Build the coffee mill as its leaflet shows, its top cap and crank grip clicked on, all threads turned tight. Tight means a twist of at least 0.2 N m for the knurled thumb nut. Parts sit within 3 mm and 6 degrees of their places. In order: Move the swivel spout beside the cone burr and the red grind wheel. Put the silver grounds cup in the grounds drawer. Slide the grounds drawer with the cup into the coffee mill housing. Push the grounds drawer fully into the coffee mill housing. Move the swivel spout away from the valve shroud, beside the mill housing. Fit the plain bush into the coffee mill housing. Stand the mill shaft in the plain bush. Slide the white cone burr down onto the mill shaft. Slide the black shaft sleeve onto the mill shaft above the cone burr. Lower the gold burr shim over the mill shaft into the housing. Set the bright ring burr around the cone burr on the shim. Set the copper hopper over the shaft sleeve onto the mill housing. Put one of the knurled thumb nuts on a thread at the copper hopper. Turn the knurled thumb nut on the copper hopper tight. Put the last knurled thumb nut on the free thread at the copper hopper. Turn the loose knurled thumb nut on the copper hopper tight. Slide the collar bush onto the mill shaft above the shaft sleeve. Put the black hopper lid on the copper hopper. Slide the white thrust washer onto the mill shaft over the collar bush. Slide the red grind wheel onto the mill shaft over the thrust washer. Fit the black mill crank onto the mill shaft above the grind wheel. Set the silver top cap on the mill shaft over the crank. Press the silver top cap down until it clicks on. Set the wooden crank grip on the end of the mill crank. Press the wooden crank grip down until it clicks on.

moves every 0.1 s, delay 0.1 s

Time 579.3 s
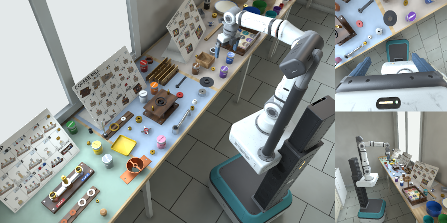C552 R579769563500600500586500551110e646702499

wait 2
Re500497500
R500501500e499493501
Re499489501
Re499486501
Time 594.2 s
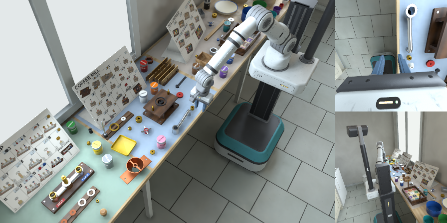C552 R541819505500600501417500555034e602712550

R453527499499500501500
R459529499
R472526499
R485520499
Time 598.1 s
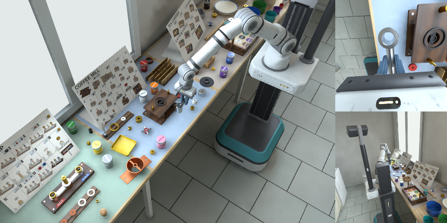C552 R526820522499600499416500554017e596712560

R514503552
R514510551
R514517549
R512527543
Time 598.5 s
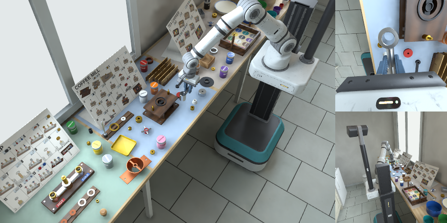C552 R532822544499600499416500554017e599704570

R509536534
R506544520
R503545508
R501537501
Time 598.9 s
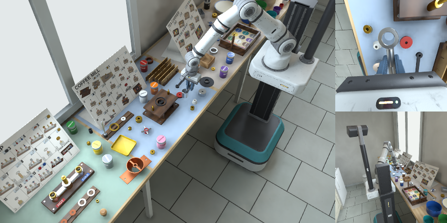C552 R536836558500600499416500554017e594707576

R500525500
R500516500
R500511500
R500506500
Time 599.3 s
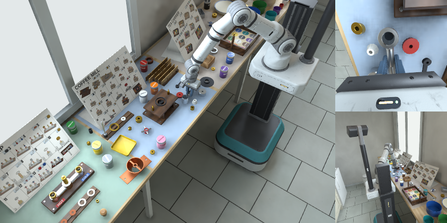C552 R536848558500600500416500554017e588715574

hold
hold
R500500500500500500513
hold
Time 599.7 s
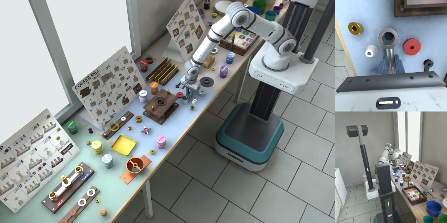C552 R536850558500600500416500554017e587716574

hold
hold
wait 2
R500492501
R500481501
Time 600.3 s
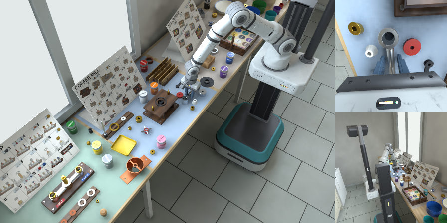C552 R536850558500600500416500554030e588715574

R500465501
R500455505500501500521
R498457520500503500500
R497468538499506501500
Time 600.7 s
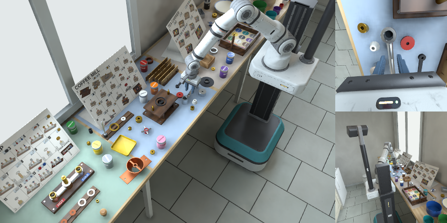C552 R536835560499600500416500555033e595705578

R496482550498508501500
R495490554498509501500
R495495555499509501500
R495496556499509501500
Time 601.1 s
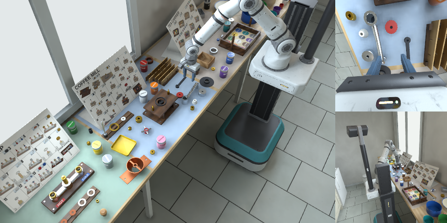C552 R534828580498600497423500564051e597701590

R495495556499509501500
R495495552499508502500
R496497539499506501500
R498498526500504501500
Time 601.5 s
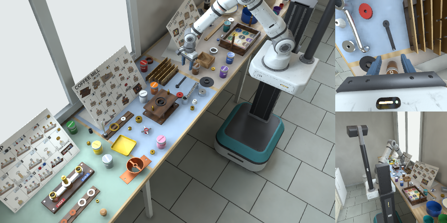C552 R532826602495600496431500573051e598701602

R499499513
hold
hold
hold
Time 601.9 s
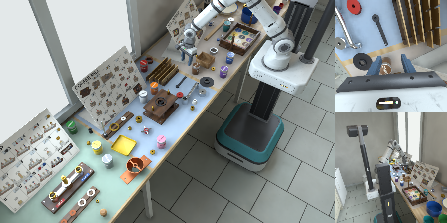C552 R531826607495600496433500574051e598701603

B496500496
B486500485
B474501470
R502499504 B466501457
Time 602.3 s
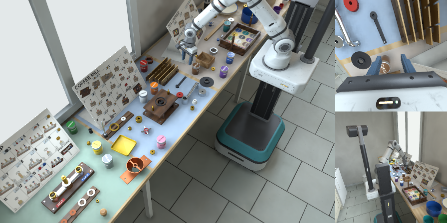C552 R534826614495600496435499576051e601701609

R501499503 B464500454
B471499455
B483500465
B492500478
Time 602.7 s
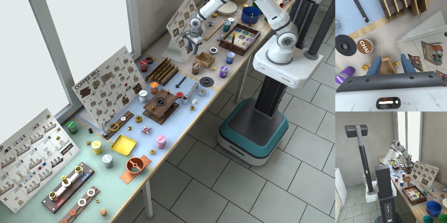C552 R543825637494600496442500581051e608701626

R498501497 B489501491
R500500498 B478502499
B467501505
B459501511
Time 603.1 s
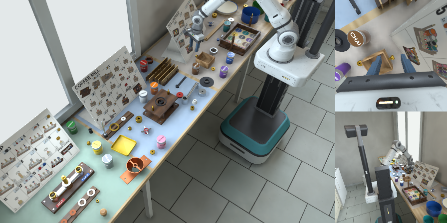C552 R548826644494600497443499582051e614701632

B453500517
B448500523
R501500500 B446499525
B447499525
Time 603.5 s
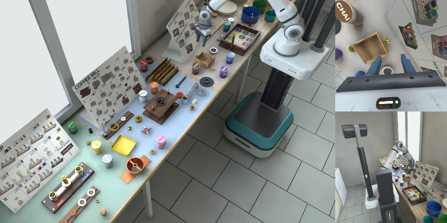C552 R559826655494600497441499581051e623701643

R500500499 B451499525
B456499523
B464498520
B473498517
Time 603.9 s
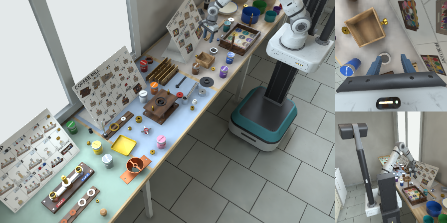C552 R571826664494600496438499578051e636701655

R499500499 B485498512
hold
hold
hold
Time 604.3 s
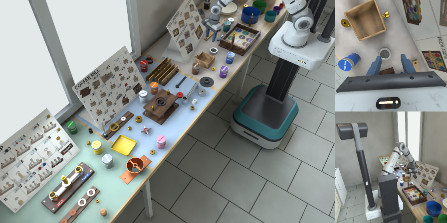C552 R574826665494600496436499577051e641701659

hold
hold
hold
R501500508500501500500 B500500500
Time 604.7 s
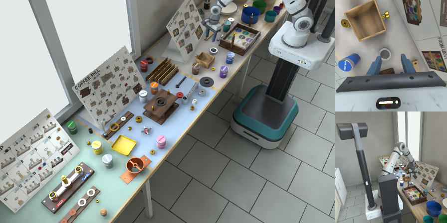C552 R574826665495600496436499577051e641701659

R503500518500502500500
R504501534499504501500
R505502546499505501500
R505502554499506501500
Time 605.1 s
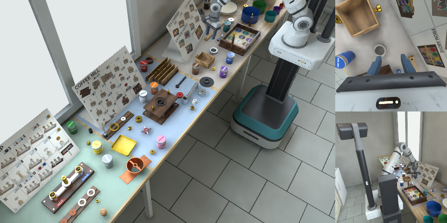C552 R575826675494600496439500580051e641701663

R504501556499507501500
R503501556499507502500
R502502556500507502500
R500502557500507501500
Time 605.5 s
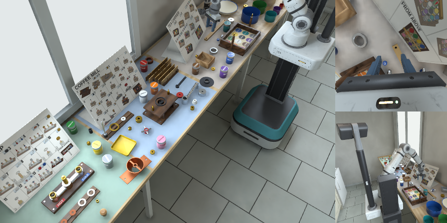C552 R576827698491599495447500585051e642703675

R497502557500506501500
R495502557499506501500
R494502556499507502500
R491501556500507502500
